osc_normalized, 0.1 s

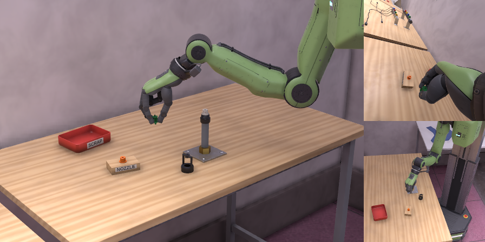R 543 -165 934, 4 0 -100, 100 -3 4, 6, tips 15 37 124, 24 57 126, 6 58 125, -11 42 56. Base. Camera 402 1351 1528, 4 -93 -37, -100 -5 0

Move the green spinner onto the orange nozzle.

[0.119, 0.059, -0.047, -0.003, -0.002, 0.039, 1.00, 0.000, 0.000, 0.000, 0.000, 0.000, 0.000, 0.000, 0.000, 0.000, 0.000, 0.000, 0.000, 0.000, 0.000, 0.000]
